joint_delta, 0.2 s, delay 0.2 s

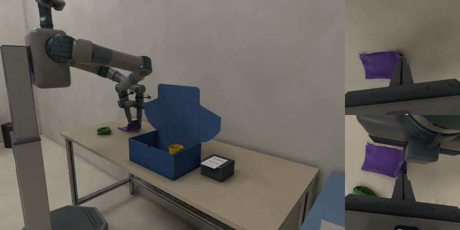R joints 80 7 -117 98 60 -64 95, 555 45 97, 23 3 -97, 14 -99 0, 2. L joints 74 13 -106 72 81 -69 -109, 637 51 69, -4 3 -100, 14 -99 -3, 2. Torso joints 878. Base. Camera -223 -1454 528, 60 76 -23, 78 -62 0

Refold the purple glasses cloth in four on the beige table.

R502466519470551484478501 L527562499570502508504502 B500500500
